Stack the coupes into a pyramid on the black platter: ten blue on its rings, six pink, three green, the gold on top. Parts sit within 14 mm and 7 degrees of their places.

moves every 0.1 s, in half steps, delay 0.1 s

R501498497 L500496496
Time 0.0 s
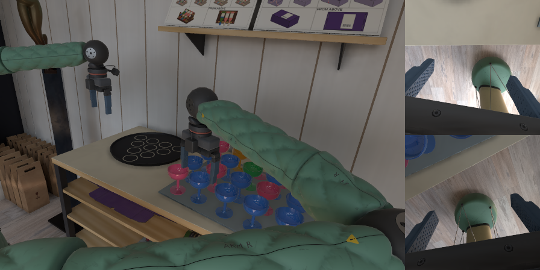C521 R504598415500600500572500431110e565560306 L405576492500600500572500431110e280540489

B502496500
B507485500
B513472500
R510500492 L511496494 B519460500
B523451500
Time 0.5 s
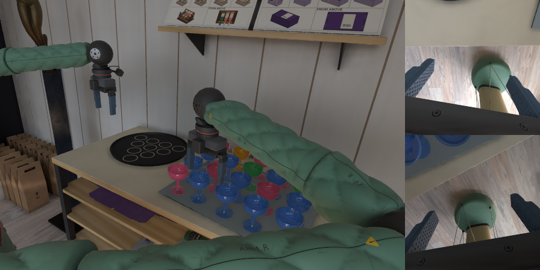C521 R514598411500600500572499431110e576560301 L415576488500600500572500431110e292539486

B525446500
B523449500
B520455500
B516466500
B511478499
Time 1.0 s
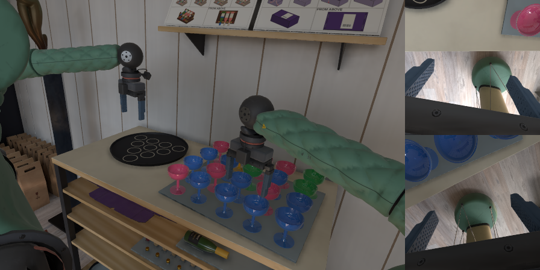C521 R542598401500600500572500431110e602560294 L443575478500600500572500431110e315541476

hold
hold
hold
hold
hold
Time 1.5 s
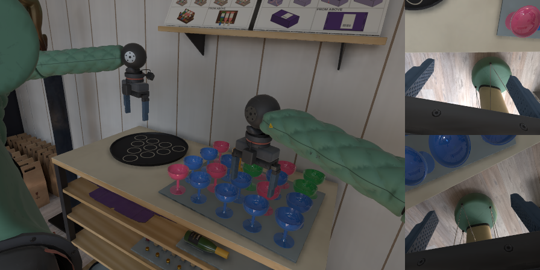C521 R542597401500600500572499431110e604560292 L443576479500600500572500431110e318540476

hold
hold
hold
hold
R495498475 L513510499500502500500
